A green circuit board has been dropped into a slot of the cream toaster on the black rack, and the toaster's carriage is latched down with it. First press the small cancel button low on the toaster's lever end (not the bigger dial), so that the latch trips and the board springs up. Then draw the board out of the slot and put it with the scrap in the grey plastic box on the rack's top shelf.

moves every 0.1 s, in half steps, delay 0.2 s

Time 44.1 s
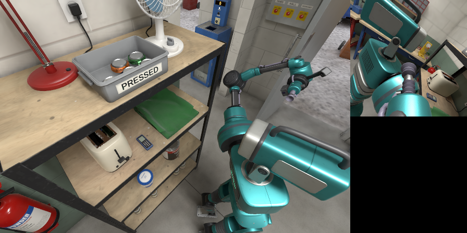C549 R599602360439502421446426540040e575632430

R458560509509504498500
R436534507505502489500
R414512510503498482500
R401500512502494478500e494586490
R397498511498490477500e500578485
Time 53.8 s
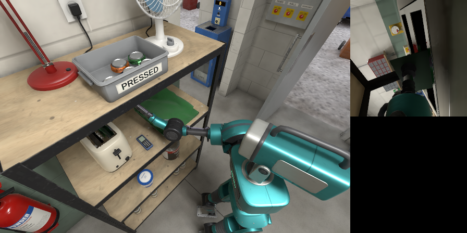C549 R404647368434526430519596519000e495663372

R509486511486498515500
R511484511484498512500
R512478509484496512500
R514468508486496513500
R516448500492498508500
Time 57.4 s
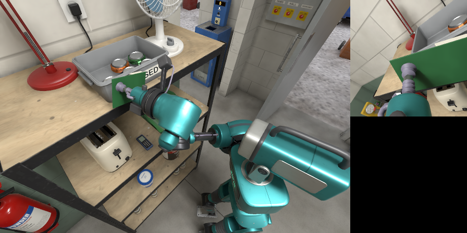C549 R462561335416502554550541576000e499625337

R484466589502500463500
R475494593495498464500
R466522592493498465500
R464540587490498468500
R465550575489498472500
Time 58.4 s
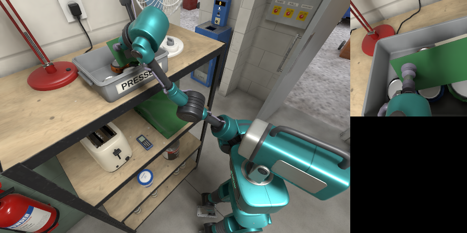C549 R451559375429549551563511577000e510602353

R496516515496500493500
R493530527492500485500
R494534529488498482500
R498530522490498483500
R501524513492498485500
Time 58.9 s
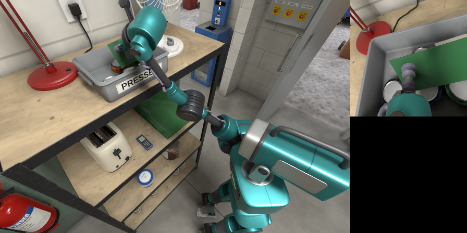C549 R450563378432555549564510577000e510602354

R500518506492500490500
R501514502494500490500
R500514500496500491500
R500508500497500495500
hold
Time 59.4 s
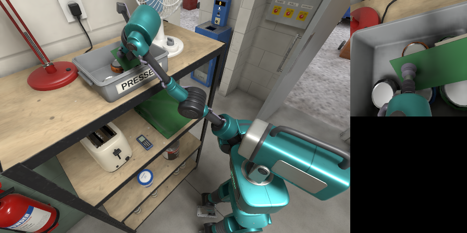C549 R450569382439567543564508577000e512600355

hold
R500500500502500501530
hold
hold
hold
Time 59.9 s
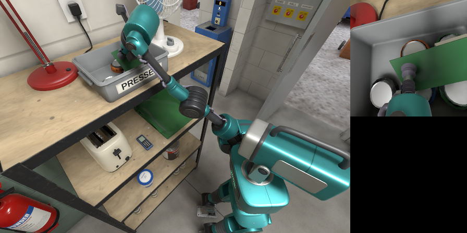C549 R450570382441568543564508577000e513600355

hold
R500500500
hold
R505492495503500505500
R513482491506500510500
R521470485510500515500
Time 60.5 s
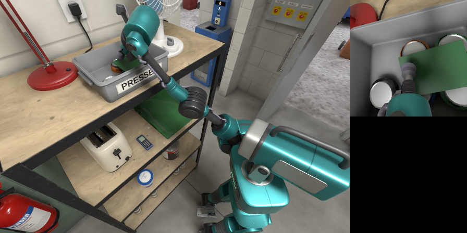C549 R450570382441568543564507577040e512600355

R529462479515500521500
R533460470516500523500
R536464460516500523500e486522484
R539472442518500526500e483530458
R543480425519500528500e480538443
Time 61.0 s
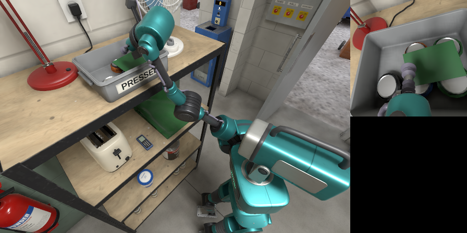C549 R456561377431553550563509578040e508606355

R542492414520500526500e481542447
R546486415519500528500e490534454
R539490426518500524500
R527496441514500516500
R517496467508500510500
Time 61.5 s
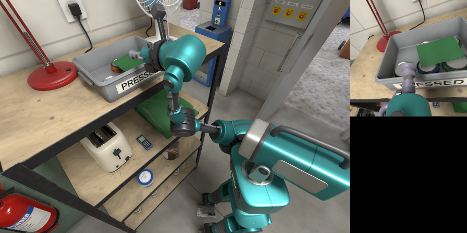C549 R468556356421523556560511580040e503615343

hold
R500500500
hold
hold
hold
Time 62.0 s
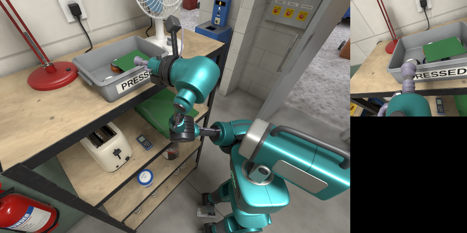C549 R472555348419512558559510580040e502618339

hold
R499498502
hold
hold
hold
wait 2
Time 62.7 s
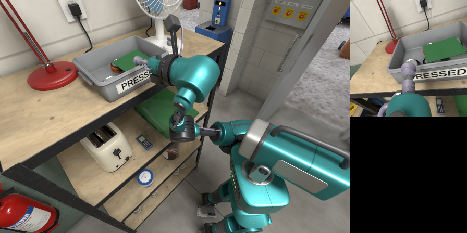C549 R472555349419512557559510580040e503618339

hold
hold
hold
hold
hold
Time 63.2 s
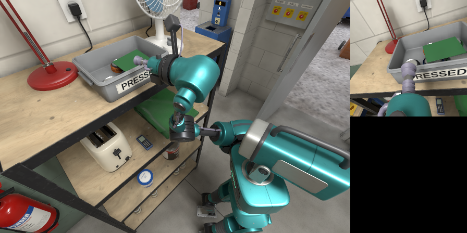C549 R472555349419512557559510580040e503618339

done
